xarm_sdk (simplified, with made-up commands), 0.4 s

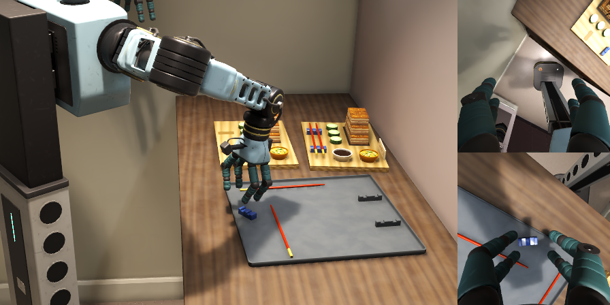R 215 -416 71, -17 8 -98, 2 100 8, 47, tips 19 -32 131, 19 31 131, -19 31 131, -19 -31 131. L 349 218 335, 0 0 -100, 0 -100 0, 112, tips 19 66 131, 19 -66 131, -19 -66 131, -19 66 131. Base. Camera -676 -1403 789, 59 69 -43, 76 -65 2
right.set_servo_cartesian([214.8, -416.1, 70.8, 175.4, -10.1, 179.9])
right.set_gripper_position(355)
right.move_thumb(18.8, -31.9, 131.0)
right.move_index(18.6, 30.9, 131.0)
right.move_middle(-18.6, 30.9, 130.9)
right.move_ring(-18.6, -30.7, 130.9)
left.set_servo_cartesian([348.9, 217.9, 335.5, 180.0, 0.1, 0.1])
left.set_gripper_position(850)
left.move_thumb(18.6, 66.1, 131.0)
left.move_index(18.6, -66.1, 131.0)
left.move_middle(-18.6, -66.1, 131.0)
left.move_ring(-18.6, 66.2, 131.0)
base.move(0.0, 0.0, 0.0)

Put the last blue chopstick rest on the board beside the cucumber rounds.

right.set_servo_cartesian([209.2, -426.0, 62.0, 180.0, -19.9, 181.4])
right.set_gripper_position(379)
right.move_thumb(18.8, -33.6, 130.9)
right.move_index(18.6, 32.5, 131.0)
right.move_middle(-18.6, 32.7, 130.9)
right.move_ring(-18.6, -32.6, 130.9)
left.set_servo_cartesian([348.9, 217.9, 335.5, 180.0, 0.0, 0.1])
base.move(0.0, 0.1, 0.0)
